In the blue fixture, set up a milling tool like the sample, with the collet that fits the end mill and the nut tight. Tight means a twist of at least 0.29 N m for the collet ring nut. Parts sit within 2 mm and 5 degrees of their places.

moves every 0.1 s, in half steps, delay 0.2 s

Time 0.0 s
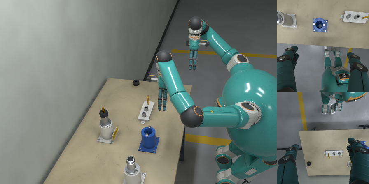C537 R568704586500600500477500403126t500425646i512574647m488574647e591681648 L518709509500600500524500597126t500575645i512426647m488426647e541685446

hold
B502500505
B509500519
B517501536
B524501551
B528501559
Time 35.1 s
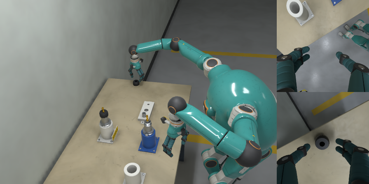C537 R476776660500600500578500437068t500457646i512542647m488542646e551709654 L525723440500600500577500564070t500544646i512457647m488457647e583690399

R496506500t500505500i500495500m500495500
R494516498
R492528496500502500500t500505500i500495500m500495500
R494536498t500505500i500495500m500495500
R496532500t500505500i500495500m500495500
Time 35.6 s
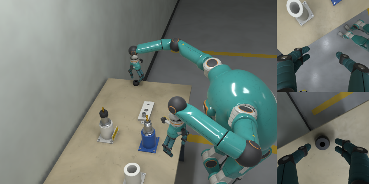C537 R476777660500600500578500437061t500460646i512539647m488539646e550710654 L525723440500600500577500564070t500544646i512457647m488457647e583690399

R498522500t500505500i500495500m500495500
Rt500505500i500495500m500495500
Rt500505500i500495500m500495500
R500500500t500506500i500494500m500495500
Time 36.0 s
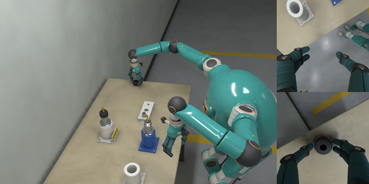C537 R475784659500600500577500436050t500466646i512533647m488534646e548713653 L525723440500600500577500564070t500544646i512457647m488457647e583690399

Rt500500499i500498499m500499500
Rt500507498i500495499m500496499
Rt500513496i500491497m500491498
Rt500519495i500487497m500488497
Rt500517495
R500498498t500517495i500487497m500488497
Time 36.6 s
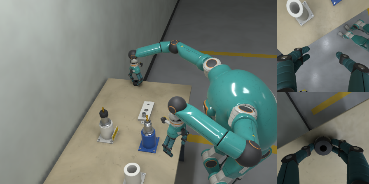C537 R475785659500600500577500436042t500470645i512529646m488530646e548713653 L525723440500600500577500564070t500544646i512457647m488457647e583690399

R502486496500496500500
R502472490500492500500
R503458468500486500500
R507448440498478500500
R508444422500474500500
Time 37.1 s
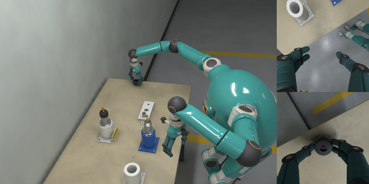C537 R475782658500600500579500438042t500471645i512529646m488530646e549712653 L525723440500600500577500564070t500544646i512457647m488457647e583690399

R510446412500472498500
R512448406498472498500e498476492
R512452406498472500500e494476490
R512454404500472500500e488480486
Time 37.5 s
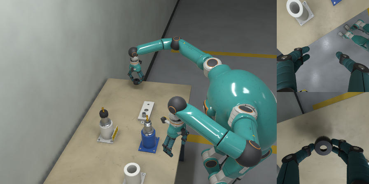C537 R477770642500600500589500454042t500471645i512529646m488530646e551707654 L525723440500600500577500564070t500544646i512457647m488457647e583690399

R512456402500472498500e484486482
R512454402498472500500e478484479
R512458402498472498500e475486475
R512456402498472500500
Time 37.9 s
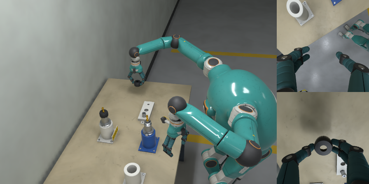C537 R480760621500600501597500475042t500471645i512529646m488530646e549702651 L525723440500600500577500564070t500544646i512457647m488457647e583690399

R514460402500470498500
R512458402500470500500
R512458400500472500500
R512460400500472500500e463480447
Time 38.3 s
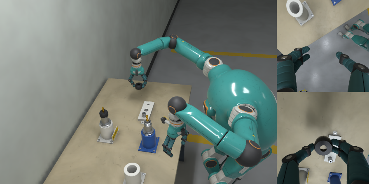C537 R483751600500600500600500497042t500471645i512529646m488530646e542699645 L525723440500600500577500564070t500544646i512457647m488457647e583690399

R512462400498472500500e465480445
R512462400498472498500e465482439
R512462400498472498500e466478433
R514464400500472500500
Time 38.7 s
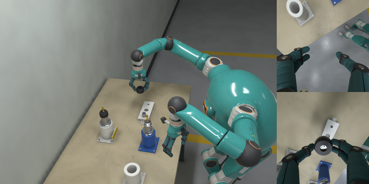C537 R486742577500600501598500519041t500471645i512529646m488530646e534696633 L525723440500600500577500564070t500544646i512457647m488457647e582690399

R514464400500472500500
R514466398500470500500
R512466398498470500500
R512468398498472500500e486478412
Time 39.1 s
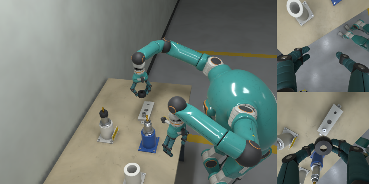C537 R489734555501600501592499539042t500471645i512529646m488530646e527692618 L525723440500600500577500564070t500544646i512457647m488457647e582690399

R514470398500472500500
R514472398500472502500
R514476398498472502500
R514482402500474500500
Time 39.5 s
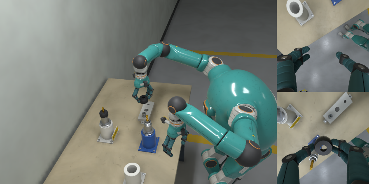C537 R492727533501600501581499559041t500471645i512529646m488530646e523688598 L525723440500600500577500564070t500544646i512457647m488457647e582690399

R512492410500476500500e512492408
R509510434498484500500e509502442
R505526462498492502500e501508474
R502532486
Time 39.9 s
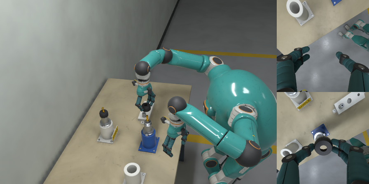C537 R495724511501600501567499574041t500471645i512529646m488530646e524686576 L525723440500600500577500564070t500544646i512457647m488457647e582690399

R502526496500500500500
R500514500
R500506500
hold
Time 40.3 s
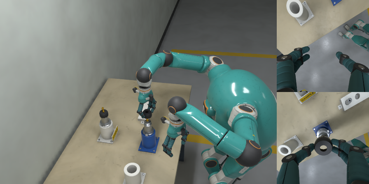C537 R495730506500600500565499576041t500471645i512529646m488530646e524689573 L525723440500600500577500564070t500544646i512457647m488457647e583690399

hold
hold
R500508500
R500520502
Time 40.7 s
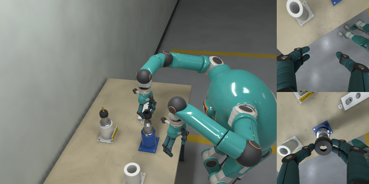C537 R495731506500600500565500576041t500471645i512529646m488530646e524689573 L525723440500600500577500564070t500544646i512457647m488457647e583690399

R500532502
R500536500
R500532500
R500526500
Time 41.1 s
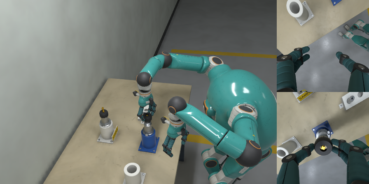C537 R495736506500600500565500576041t500471645i512529646m488530646e523691574 L525723440500600500577500564070t500544646i512457647m488457647e583690399

R500520500
R500514500
hold
R500502500
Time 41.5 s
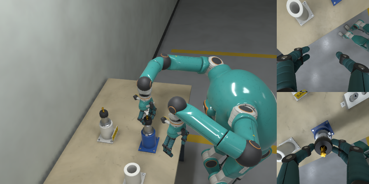C537 R495741506500600500565500576041t500471645i512529646m488530646e521695575 L525723440500600500577500564070t500544646i512457647m488457647e583690399

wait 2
R500502500500512500500t500524492i500481495m500481495
R500502500500532502500t500528490i500477493m500477493
R500502500500562502500e502488500
R500502500500588500500t500528489i500477493m500477493
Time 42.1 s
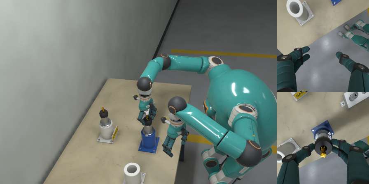C537 R495742506500600500568500574041t500471645i512529646m488530646e521695575 L525723440500600500577500564070t500544646i512457647m488457647e583690399

R500502500500600500500
R500500500500604500500e502488500
R500500500500604500500
R500502498500604502500e506484500 Le500498502
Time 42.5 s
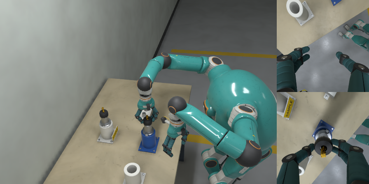C537 R495742506500600501597500523040t500471645i512529646m488529646e522694575 L525723440500600500577500564070t500544646i512457647m488457647e583690399

R500500498498602502500
R500500498498602502500
R498500496500602500500e508484500
R498500496500602500500 Le496502500
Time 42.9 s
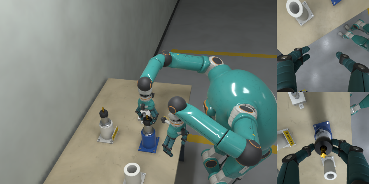C537 R495742507500600500585500448040t500471645i512529646m488529646e523691576 L525723440500600500577500564070t500544646i512457647m488457647e583690400

R498500496500604502500
R498500498500602502500e506486496
R498500498500602502500
R496500498500602502500e508484496
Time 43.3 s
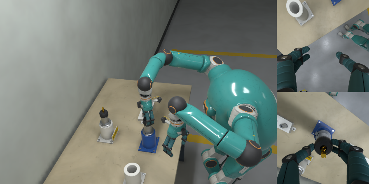C537 R496742506500600500524500403040t500471645i512529646m488529646e524688575 L525723440500600500577500564070t500544646i512457647m488457647e583690399

R496500498500602500500
R496500500500604500500e508484494
R496500500500604502500
R496500500500602502500e510482496
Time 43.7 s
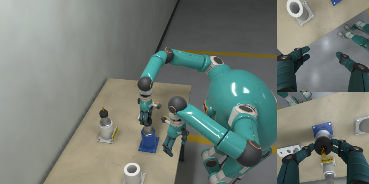C537 R496742506500600501449501414040t500471645i512528646m488529646e525685575 L525723440500600500577500564070t500544646i512457647m488457647e583690399

R496498500500602502500
R494498502500604502500e512480494
R494498502500604500500
R496498502500604500500e512482494
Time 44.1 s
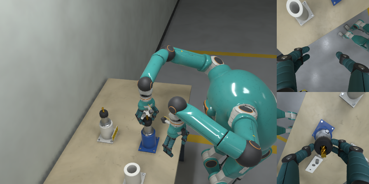C537 R496742506500600501403500475040t500471645i512528646m488529646e527681574 L525723440500600500577500564070t500544646i512457647m488457647e583690399

R496498502500602502500
R496498502500602502500e514480494
R496498502500604502500
R498498504500602502500e516478490
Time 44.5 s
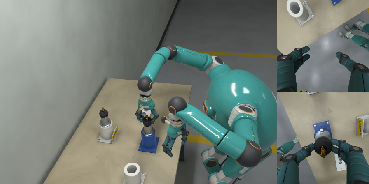C537 R496742506500600500413500550040t500471645i512528646m488529646e530677572 L525723440500600500577500564070t500544646i512457647m488457647e583690399

R498498504500602500500
R498496504500596500500
R498496502500560500500e512486492
hold
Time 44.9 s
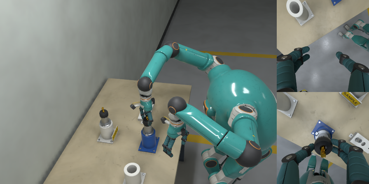C537 R495742506500600500474500596040t500471645i512528646m488529646e533673570 L525723440500600500577500564070t500544646i512457647m488457647e583690399

R500496502500504502500
hold
hold
R498498502500496500500t500522493i500483495m500483495
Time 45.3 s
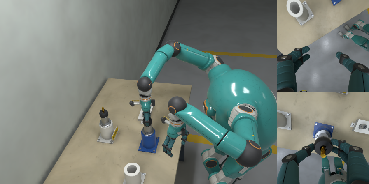C537 R495742506500600500501500600040t500471645i512528646m488529646e534671569 L525723440500600500577500564070t500544646i512457647m488457647e583690399

R498498502500492500500t500508498i500494499m500494499
R500498502500486500500t500499500i500501500m500501500
R500498502500472500500t500498500i500502500m500502500
R500500502502438500500t500498500i500503500m500503500
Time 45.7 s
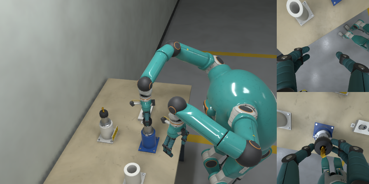C537 R495742506500600500498500600041t500470645i512528646m488529646e534671569 L525723440500600500577500564070t500544646i512457647m488457647e583690399

R500500502502406500500t500497500i500504500m500504500e486516506
R500500500500394498500
R500500500500392498500m500502500
R500502500500390500500i500502500e486520512
